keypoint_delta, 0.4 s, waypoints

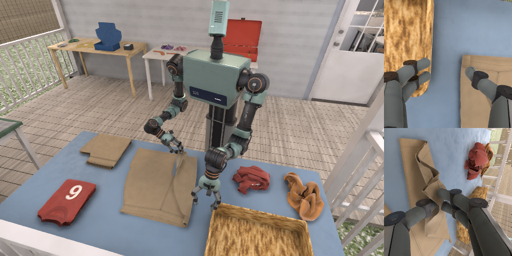R -56 854 924, 77 57 -29, 56 -82 -13, 0, tips 0 -21 143, 12 -8 142, -12 -5 144. L 62 797 523, -16 95 -26, -97 -11 22, 52, tips 0 35 145, 12 -34 147, -12 -34 147. Base. Camera 1761, 1 59 81, 100 -1 0

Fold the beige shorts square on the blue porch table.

R516500494502500503502500503t500526487i500484489m500482487 L500501499504500499495499501t500499500i500500499m500500499 B506488492
